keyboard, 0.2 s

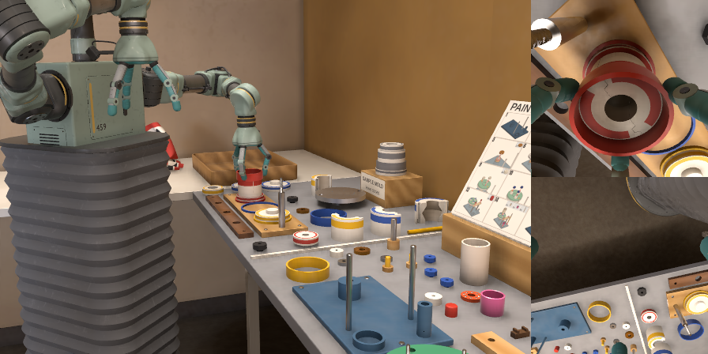R -277 103 1236, 0 100 0, 46 0 89, 142, tips 0 -82 147, 71 41 147, -71 41 147. L -61 368 1772, 2 100 -2, 98 -2 21, 79, tips 0 49 146, 41 -23 147, -40 -22 146. Base. Camera 473, 0 21 98, 100 2 0

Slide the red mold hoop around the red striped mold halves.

L> f2 x15
